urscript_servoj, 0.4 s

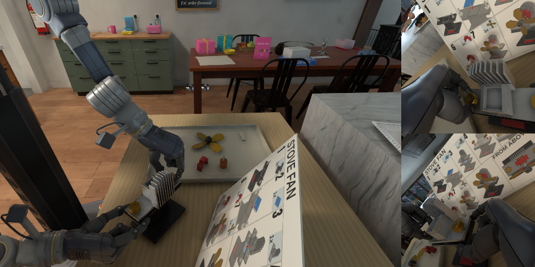R joints 55 15 -65 63 116 -39 -27, 539 -63 84, 15 97 -18, 99 -15 -1, 29, tips 14 18 124, 14 78 125, 6 45 63, -10 43 56, -22 41 51. L joints -4 33 -36 78 -13 -87 58, 559 54 113, -1 0 -100, -93 -37 0, 6, tips 12 -32 123, 17 -62 125, 6 -44 70, -10 -40 61, -21 -40 56. Torso joints 663. Base. Camera 801 -248 497, -37 74 -56, 90 45 -1
servoj([0.9533, 0.2629, -1.1377, 1.1011, 2.0262, -0.6878, -0.4782]) # right
rq_move(179) # right
set_thumb([0.014, 0.018, 0.124]) # right
set_index([0.014, 0.078, 0.125]) # right
set_middle([0.006, 0.045, 0.063]) # right
set_ring([-0.010, 0.043, 0.056]) # right
set_little([-0.022, 0.041, 0.051]) # right
servoj([-0.0619, 0.5819, -0.6211, 1.3639, -0.2214, -1.5110, 1.0156]) # left
rq_move(239) # left
set_thumb([0.012, -0.032, 0.123]) # left
set_index([0.017, -0.062, 0.125]) # left
set_middle([0.006, -0.044, 0.070]) # left
set_ring([-0.010, -0.040, 0.061]) # left
set_little([-0.021, -0.040, 0.056]) # left
set_torso([0.663])
set_base([0.000, 0.000, 0.0000])

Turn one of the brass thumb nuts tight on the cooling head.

servoj([0.9525, 0.2645, -1.1367, 1.0988, 2.0276, -0.6907, -0.4805]) # right
rq_move(220) # right
set_thumb([0.015, 0.052, 0.114]) # right
set_index([0.019, 0.042, 0.114]) # right
set_middle([0.007, 0.045, 0.063]) # right
set_ring([-0.010, 0.043, 0.055]) # right
set_little([-0.021, 0.041, 0.051]) # right
servoj([0.2390, 0.5388, -0.6928, 1.4470, 0.3327, -1.2147, 0.0248]) # left
rq_move(255) # left
set_thumb([0.019, -0.044, 0.121]) # left
set_index([0.019, -0.048, 0.120]) # left
set_middle([0.006, -0.044, 0.065]) # left
set_ring([-0.010, -0.040, 0.058]) # left
set_little([-0.021, -0.040, 0.054]) # left
set_base([0.000, 0.000, 0.0003])
